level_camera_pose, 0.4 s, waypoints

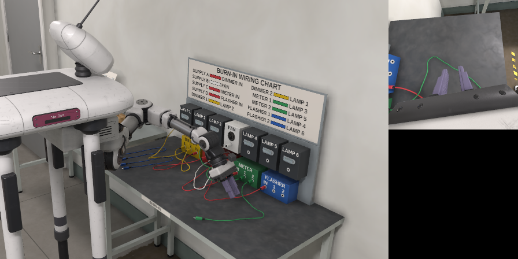R 184 812 1473, 47 82 -34, -58 0 -81, 25. Camera 922, 1 35 94, 100 -4 0
R546703618547582466442500419025

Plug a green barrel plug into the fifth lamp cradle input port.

R539705606520582446406499465025
